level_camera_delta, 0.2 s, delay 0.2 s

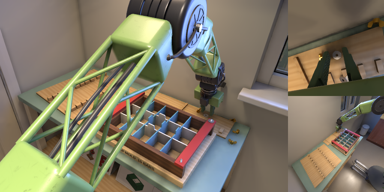R 304 612 806, 19 96 21, 76 -1 -65, 31. Base. Camera 632, 1 55 84, 100 -3 0

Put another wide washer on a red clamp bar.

R501511502
